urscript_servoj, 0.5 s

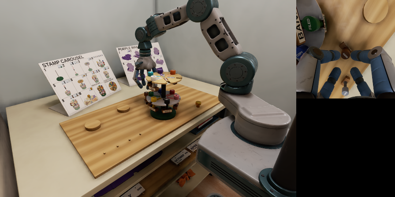R joints 33 -50 30 87 0 63 31, 615 42 125, 0 0 -100, 97 -24 0, 38, tips 0 -29 158, 28 0 157, 0 29 158, -28 0 157. Torso joints 585. Base. Camera -85 543 452, 73 -53 -43, -60 -80 -2
servoj([0.5674, -0.8755, 0.5302, 1.5138, 0.0032, 1.0955, 0.5466])
rq_move(194)
set_thumb([0.000, -0.029, 0.158])
set_index([0.028, 0.000, 0.157])
set_middle([0.000, 0.029, 0.158])
set_ring([-0.028, 0.000, 0.157])
set_torso([0.585])
set_base([0.000, 0.000, 0.0000])

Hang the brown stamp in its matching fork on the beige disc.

servoj([0.5452, -0.8504, 0.5741, 1.5723, 0.0039, 0.9952, 0.8448])
set_ring([-0.029, 0.000, 0.157])
set_base([0.000, 0.000, 0.0002])
